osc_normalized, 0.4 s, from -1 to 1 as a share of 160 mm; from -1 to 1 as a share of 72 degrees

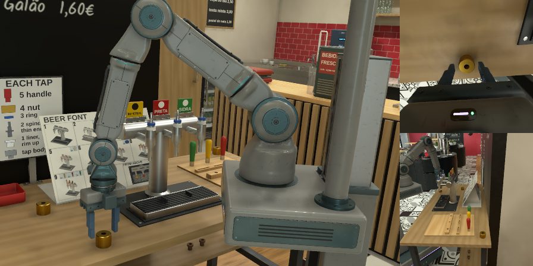R 483 27 44, 0 1 -100, -77 -64 0, 56. Base. Camera 227 1037 581, 1 -97 -24, -100 -3 6

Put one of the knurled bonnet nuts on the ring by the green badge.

[-0.005, -0.002, -0.114, 0.000, 0.000, 0.000, -0.03, 0.000, 0.000, 0.000]
